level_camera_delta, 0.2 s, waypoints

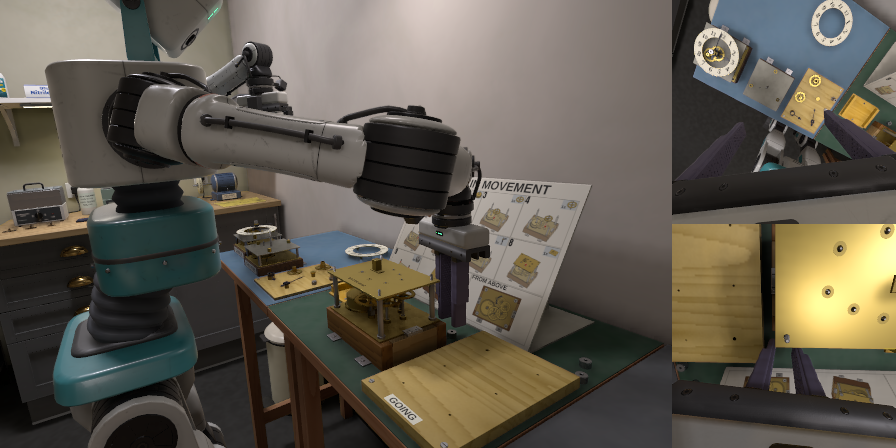R 183 314 636, 0 100 0, -37 0 93, 26. L -185 40 1054, 0 100 0, 92 0 -40, 128. Base. Camera 357, -1 21 98, 100 7 0

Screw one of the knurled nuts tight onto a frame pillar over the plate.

R500502500500500500500 L500500499500501500500 B500500500
